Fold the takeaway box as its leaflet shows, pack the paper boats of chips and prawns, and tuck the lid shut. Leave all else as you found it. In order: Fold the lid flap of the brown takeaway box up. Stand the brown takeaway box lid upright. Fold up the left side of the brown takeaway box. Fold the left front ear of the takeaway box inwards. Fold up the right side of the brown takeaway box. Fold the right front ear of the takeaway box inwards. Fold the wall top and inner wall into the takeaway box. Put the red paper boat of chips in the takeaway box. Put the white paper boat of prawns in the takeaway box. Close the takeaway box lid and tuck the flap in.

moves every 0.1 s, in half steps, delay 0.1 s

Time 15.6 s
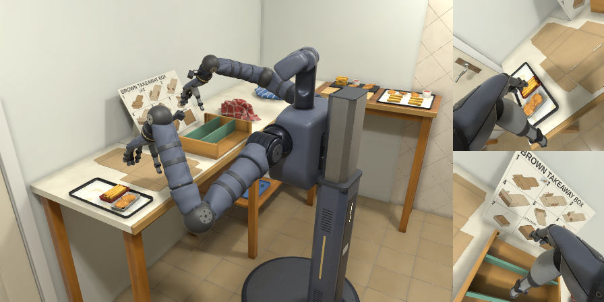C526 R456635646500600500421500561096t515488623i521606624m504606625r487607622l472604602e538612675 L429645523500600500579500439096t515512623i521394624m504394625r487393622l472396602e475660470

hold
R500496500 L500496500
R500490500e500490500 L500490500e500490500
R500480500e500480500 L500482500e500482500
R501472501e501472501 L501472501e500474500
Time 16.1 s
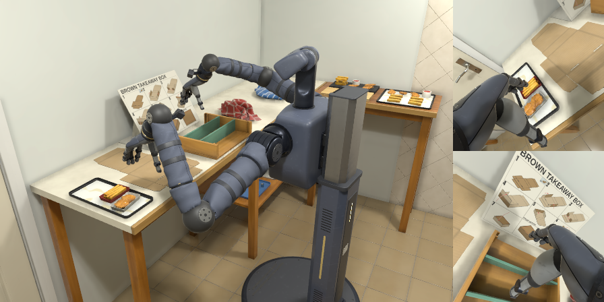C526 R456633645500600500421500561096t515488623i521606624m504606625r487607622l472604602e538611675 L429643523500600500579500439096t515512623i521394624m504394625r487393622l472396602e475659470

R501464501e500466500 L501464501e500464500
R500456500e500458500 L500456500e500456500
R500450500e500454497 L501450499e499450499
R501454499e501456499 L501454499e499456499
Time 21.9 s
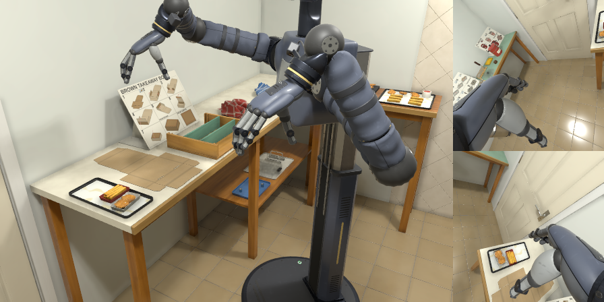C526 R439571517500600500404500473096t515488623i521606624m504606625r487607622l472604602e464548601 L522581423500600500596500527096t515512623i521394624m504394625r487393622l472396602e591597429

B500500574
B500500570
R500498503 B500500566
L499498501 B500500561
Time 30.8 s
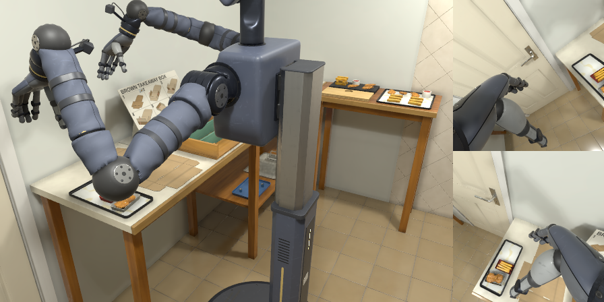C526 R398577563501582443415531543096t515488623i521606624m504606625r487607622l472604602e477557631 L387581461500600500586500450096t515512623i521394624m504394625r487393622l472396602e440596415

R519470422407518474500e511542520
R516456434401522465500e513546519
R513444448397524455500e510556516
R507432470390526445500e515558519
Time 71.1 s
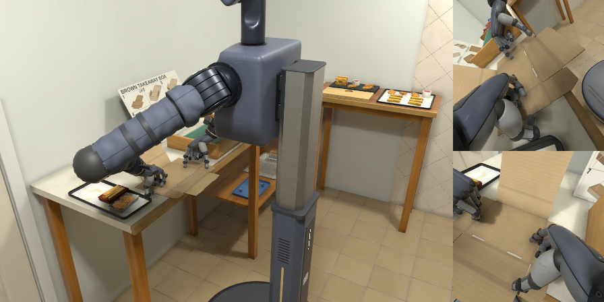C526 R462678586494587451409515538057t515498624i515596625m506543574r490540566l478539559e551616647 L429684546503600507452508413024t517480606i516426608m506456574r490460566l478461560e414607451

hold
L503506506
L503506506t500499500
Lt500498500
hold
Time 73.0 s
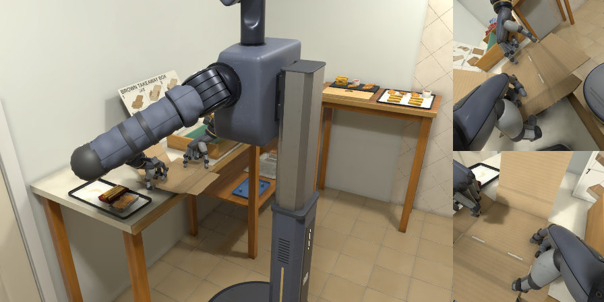C526 R462678586493587452409515539057t515498624i514596625m506543574r490540566l478539559e552616647 L431678549503600507452507412025t519481606i516426608m506456574r490460566l478461560e413605452

L521482538
Ri501499501 L522492540
Ri501499501 L522504540t500499500
L517514537t501501501
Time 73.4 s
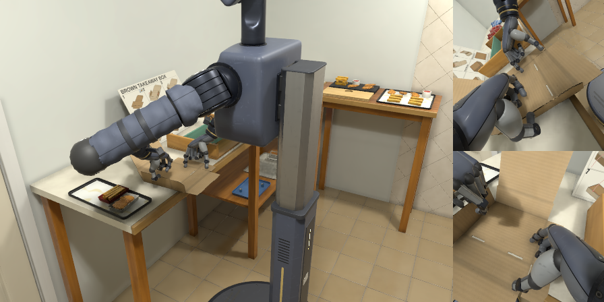C526 R463678586493587451409515539057t515498624i514596625m506543574r490540566l478539559e552616647 L435673556503600507452508413020t518476603i516426608m506456574r490460566l478461560e411604457

L512520530t501503502
L511522523t500506503
L510518521t500506503
L511510523t499504502
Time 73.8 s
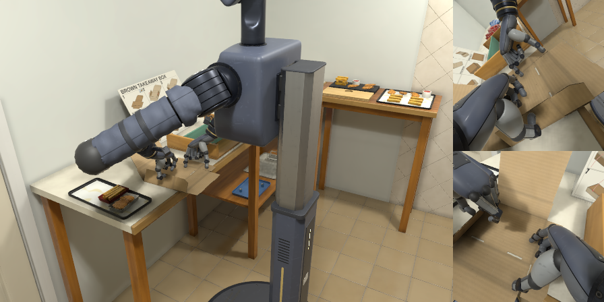C526 R462678586493587451409515539057t515498624i515595626m506543574r490540566l478539559e552616647 L438676562503600507452507413023t518479605i516426608m506456574r490460566l478461560e410608464

L500496503
L488478479
L479474459503496500500
L482482447506490497500
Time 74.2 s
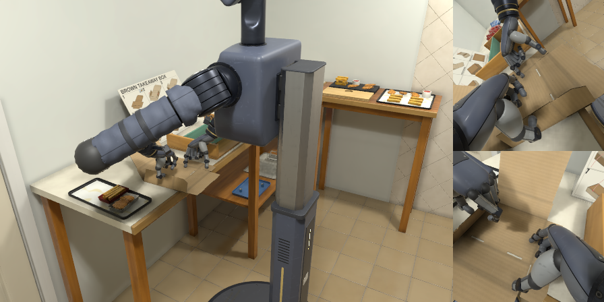C526 R462678586493587451409515539057t515498624i515595626m506543574r490540566l478539559e552616647 L438674561503600507452508412026t518482607i516426608m506456574r490460566l478461560e410607463

L501494441511474494500t499499500
L522502439518456493500
Ri500501500 L533502448523452495500t499499500
L532504461521458496500
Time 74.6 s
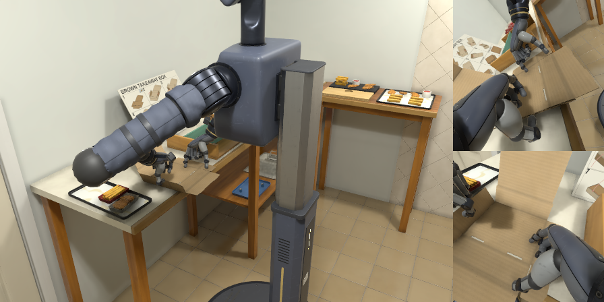C526 R462678586493587451409515539057t515498624i515595626m506543574r490540566l478539559e552616647 L439672549503598519475519405026t517482607i516426608m506456574r490460566l478461560e417605445

L526506472520462497500e577536433
L521510482518464499500e581540446
L521514493520464500500e594554459
Ri500500499 L521516504521464502500e606564471
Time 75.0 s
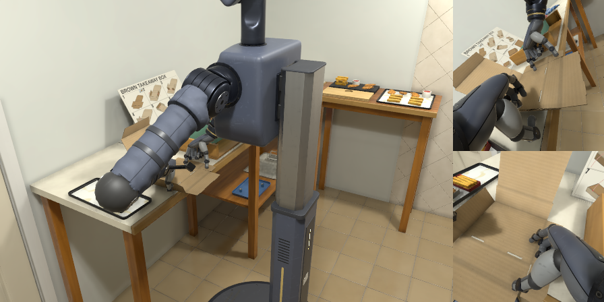C526 R462678586493587451409515539057t515498624i515596626m506543574r490540566l478539559e552616647 L445673544498594534503534406025t516481607i516426608m506456574r490460566l478461560e434613429

L520512517516474502500e581558494
L519506531507488501500e544548516
L515504544
Ri499499501 L509502547
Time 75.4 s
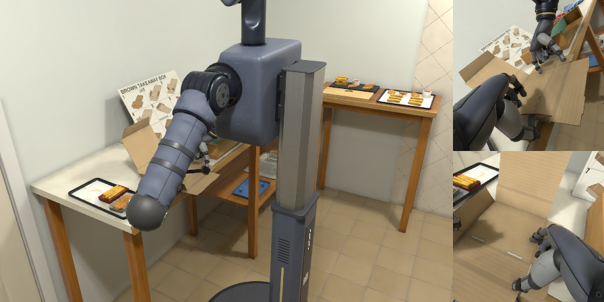C526 R463678586493587451409515539057t515498624i515597624m506543574r490540566l478539559e552616647 L450675548491590542517543411025t516481607i516426608m506456574r490460566l478461560e450625428

L501500547t501499499
L491502545
L478502541
L468500536
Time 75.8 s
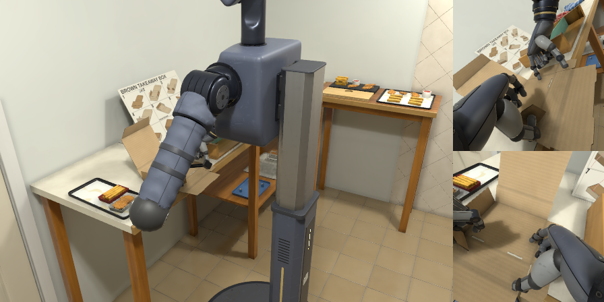C526 R463678586493587451409515539057t515498624i515596625m506543574r490540566l478539559e552616647 L450675558491591542517542411025t517481606i516426608m506456574r490460566l478461560e449632436

L463500528
L463502517
L470500510
L479500504
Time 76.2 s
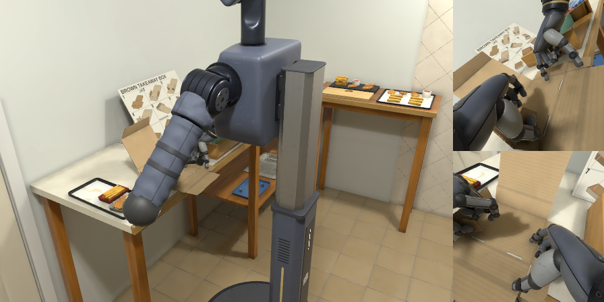C526 R462678586493587451409515539057t515498624i515596625m506543574r490540566l478539559e552616647 L443675564491591541517542411025t517480606i516426608m506456574r490460566l478461560e443633442

L506494494
L533486488
L537474481499500499500t499500501
L520464478493502499500
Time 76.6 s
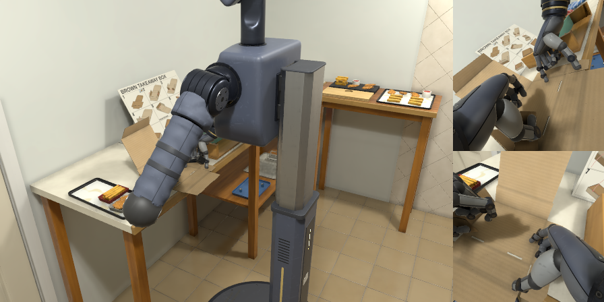C526 R462678586493587451409515539057t515498624i515596625m506543574r490540566l478539559e552616647 L446672562491591541517542411024t517480606i516426608m506456574r490460566l478461560e444632441

R503502497 L485466481479508498500t499500500e445464504
R503486500 L455470488463518497500e406446530
R497470503 L436472492452524494500e389430550
R499464504 L432472491449524494500
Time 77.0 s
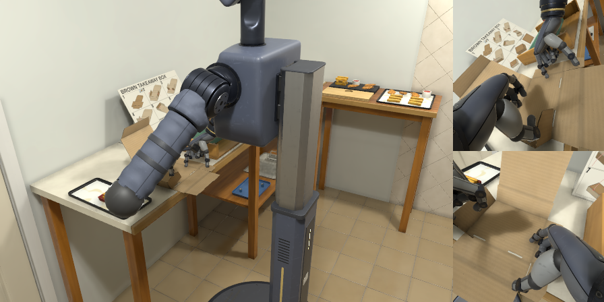C526 R463676586496587451409518539057t515498624i514596625m506543574r490540566l478539559e551615648 L441665557495597523509524403024t516480606i516425608m506456574r490460566l478461560e434625442

R503476503499500499500 L452478491462518495500
Ri501500500 L476486495480510497500
R501498499 L490494498493504499500
hold
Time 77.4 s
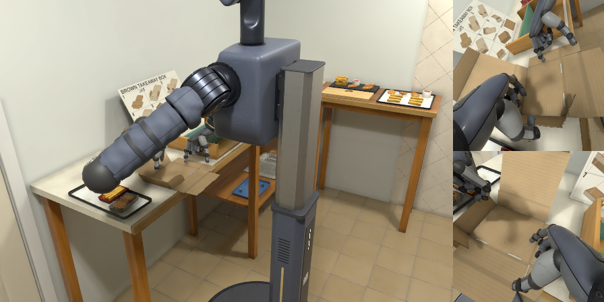C526 R463672586496587450410519538057t515498624i515596625m506543574r490540566l478539559e551613649 L433662555500600501499501400024t516480606i516425608m506456574r490460566l478461560e419614452

hold
hold
hold
hold
L501498499
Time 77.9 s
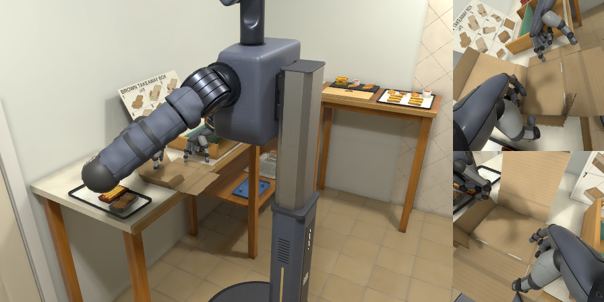C526 R463672586497587450410519538057t515498624i515596625m506543574r490540566l478539559e551613650 L432662555500600500499500400024t516480606i516425608m506456574r490460566l478461560e418614452

L501498499
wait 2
Lt500500501i500500501
Lt501504507i499494509
Lt501513515i498482516
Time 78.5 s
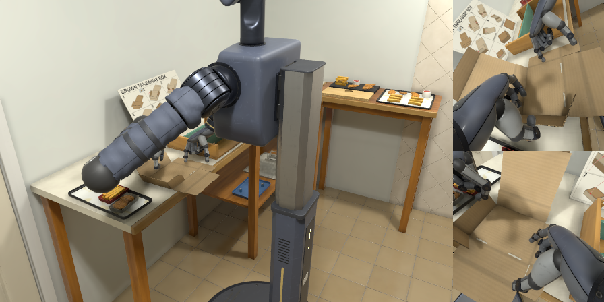C526 R463672586497587450410519538057t515498624i515596625m506543574r490540566l478539559e551613650 L433661555500600500499500400025t516481607i516425609m506456574r490460566l478461560e418614452

Lt500524516i499477514
Lt500525509i500479505
Li501489500
Lt498507499i500495499
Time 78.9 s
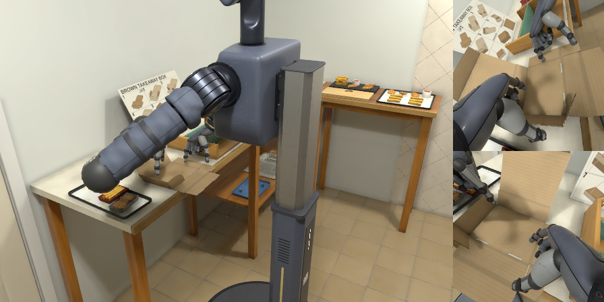C526 R463672586497587450410519538057t515498624i515596625m506543574r490540566l478539559e551613650 L433661555500600500499500400065t517507624i515397624m506456574r490460566l478461560e418614452

Lt498503499i500498500
hold
R500500500501498501500t500502500i500498500 L500500500497502500500t499495501i500507502
R493498513507478507500t500507498i499491494 L482508507487516501500t500491501
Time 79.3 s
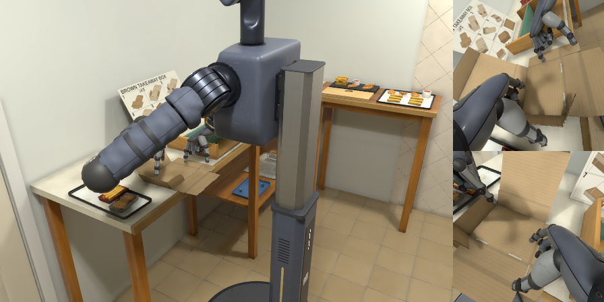C526 R463672586497587450409518538057t515498625i515596625m506543574r490540566l478539559e551613650 L433661555500600500498500400070t515511623i515396624m506456574r490460566l478461560e418614452

R483496525517454514500t500511493i500488490 L459518512476532504500t500492501i500505501
R477496534522442517500t500512486i501487483 L457532514475532503500i500500499
R477496537522438517500t501511485i502489488 L472544511482520501500
R480496534522438517500t501510489i500497493 L487552504493510501500i500496498
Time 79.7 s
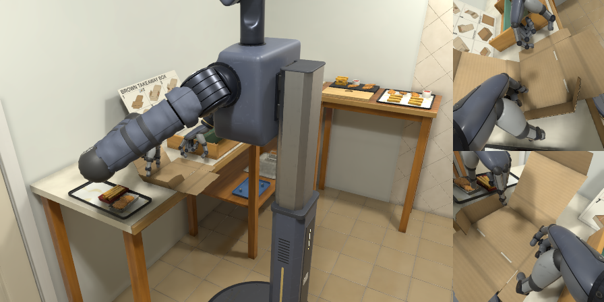C526 R460671592503592462400506506034t515512614i516579611m506543574r490540566l478539559e548607653 L425667557497599485479484403056t515502625i515407627m506456574r490460566l478461560e413612461

R483494531524438519500t500505495i500497499 L497554497i500496498
R483494531522438520500t500503498i500498500 L501546499i500496498
R480496531522438520500t500502499i500497499r500500499 L501534499t500498500i500493498
R483498528518450516500t500501500i500499500r500501500e470472510 L500522500t500486501i500505501m500500498r500500499l501500499
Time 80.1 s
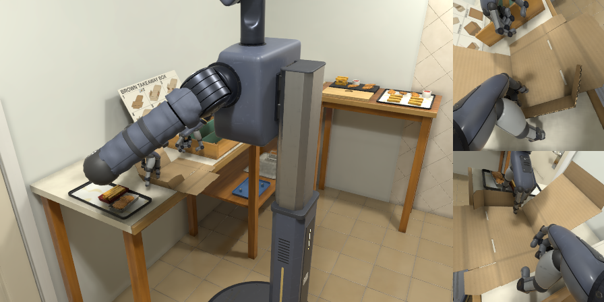C526 R456670600503598480408495460025t516519606i516575608m506543574r490540566l478539559e542598657 L425677557496599483477483404056t515502625i515407627m506456574r490460566l478461560e415615464

R488498520513464510500 L500516500t500501500i500496498m499500500r500500501l501500500
R494500511508478506500 L500518497i500494498m500500501r500500501
Lt500507499
Li500493498
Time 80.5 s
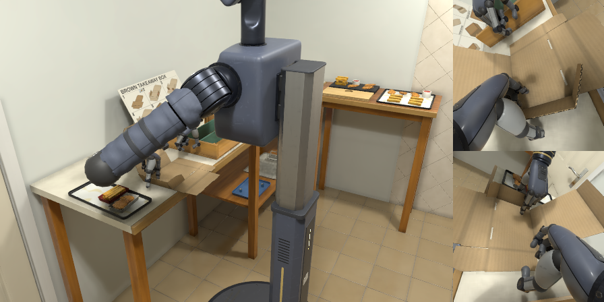C526 R454670604499599489421493439024t516520607i516574608m506543574r490541566l478539559e537594658 L425678557496599486477485404053t515501625i515409628m506456574r490460566l479461560e415616463

hold
R499500501
Lt500488501i500501500m500500499r500500499l500500499
R497508503501490501500 Lt501474500i501515501m500500497r500500497l500500497
R491524503504466504500 L499514496t502465498i502527500
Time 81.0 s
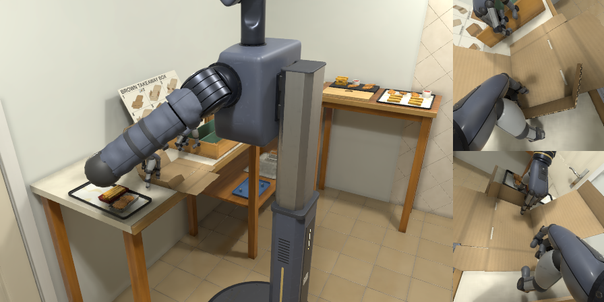C526 R454670604499599489421493439024t516520607i516574608m506543574r490541566l478539559e537594658 L425678557496599487477486404051t515499625i515410628m506456574r490460566l479461559e416616463

R487536501506448509500 L497512494t499512499i500490497m500501500r500500499l501500500
R486536500506448509500 Lt499527499i500481495m500500502r500500502l500500502
R489534497504460507500 Lt499528499i500472493
R493534499501478504500 Lt500509499i499473491
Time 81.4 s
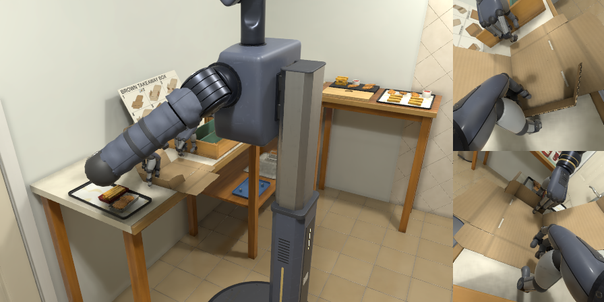C526 R452677604497600492444492418024t516520607i516574608m506543574r490541566l478539559e531599656 L425678558496599486477485404040t515494625i516422629m506457573r490460565l479461558e415616463

R499532504501492501500 Li499475493
R500528506 Lt500498500i499481495
R500522503 Li500488498
hold
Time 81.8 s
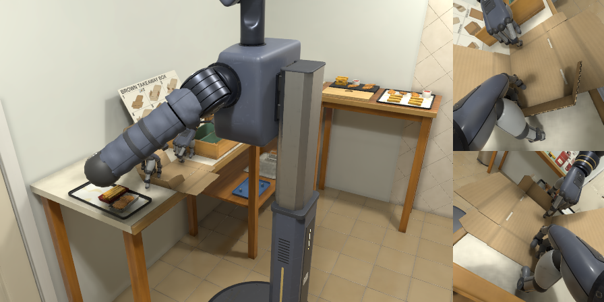C526 R451683604496600493453492412024t516520607i516574608m506543574r490541566l478539559e528603654 L424679557496599485477485404061t515503624i515397621m506456574r490460566l479461559e416616463

R499502499t501500500 Li500498501
Li501502502
Li501504503
Li501506503
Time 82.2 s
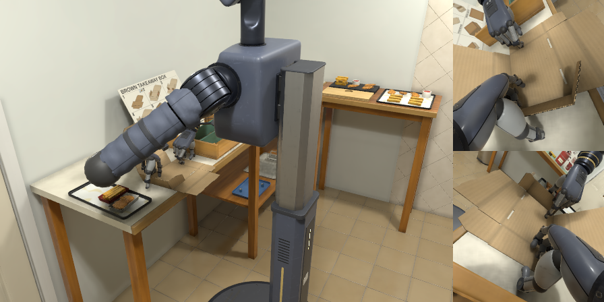C526 R451684604496600494453493412024t516520606i516574608m506543574r490541566l478539559e528604654 L424679557496599485477485404062t515502624i514393621m506456574r490460566l479461559e416616463

Li501507503
R496502496 Li501508503
R493502490 Li501509503
R493502487 Li501510503
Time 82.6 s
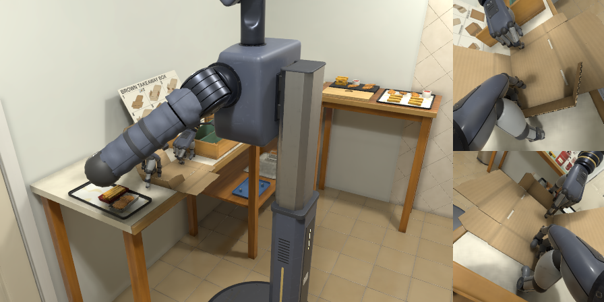C526 R451684604496600494453492412024t517520606i516574608m506543574r490541566l478539559e528604654 L425678558496599486477485404061t515502624i514396623m506456574r490460566l479461559e415616463

R494502489 Li501511503
Li501512502
Li502511502
Li502511502
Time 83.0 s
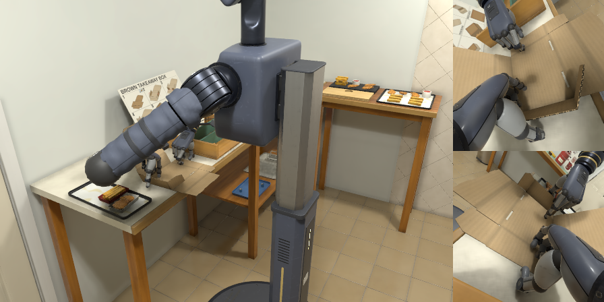C526 R450684603496600494452493412025t517519606i516574608m506543574r490541566l478539559e527604654 L425678558496599486477486404059t515502624i514401625m506456574r490460566l479461559e415616463

hold
Rt499500500 Li502511502
R497502494
R494502491 Li502511501
R494502491t499501500 Li502511501
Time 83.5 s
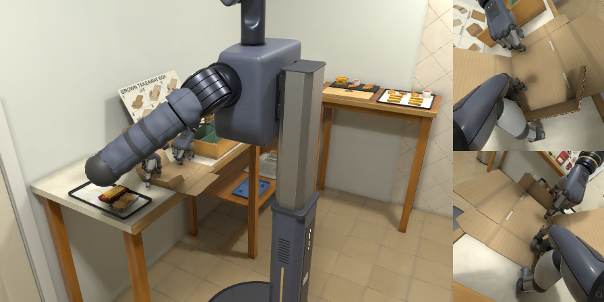C526 R450684602496600494453493412025t517519606i516574608m506543574r490541566l478539559e526604654 L425678558496599486477486404058t515502624i515403625m506456574r490460566l479461559e415616463

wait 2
Rt500501500
Li501507501
R497502497 Li501506501
R496502493
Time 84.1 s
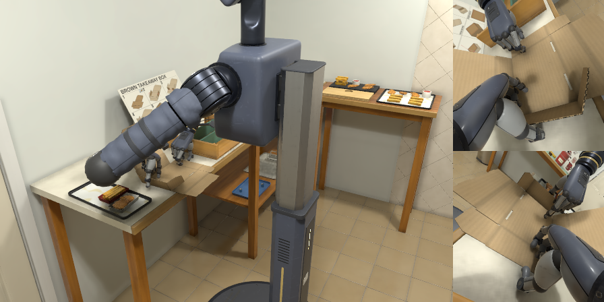C526 R449684601496600494453493412024t516519606i516574608m506543574r490541566l478539559e526605653 L425678558496599486477486404056t515502624i515406625m506456574r490460566l479461559e415616463

R494502491 Li501505501
hold
Rt501501500 Li502503501
Li502502501
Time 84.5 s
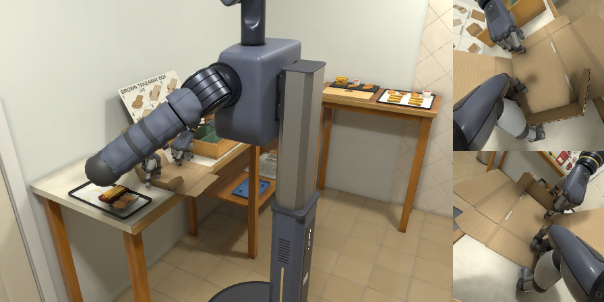C526 R449684601496600494453493412025t517519606i516574608m506543574r490541566l478539559e525605653 L425678558496599486477486404055t515502624i515408626m506456574r490460566l479461559e415616463

Li502501501
R497498497 Li501500501
R497492497e497492503
R497484497t501502499e497486506 Li501499500
R496480496 Li501498499
R497484494
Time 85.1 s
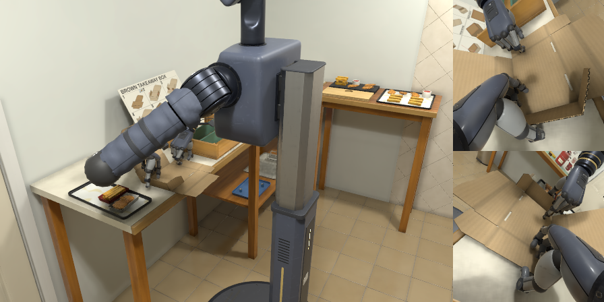C526 R449683600496600494453493412025t517519607i516574608m506543574r490541566l478539559e525603654 L424678558496599486477486404055t515502624i515408627m506456574r490460566l479461559e415616463

R497492497t501503499 Li501497499
Rt500501500
Rt499499501 Li501497500
hold
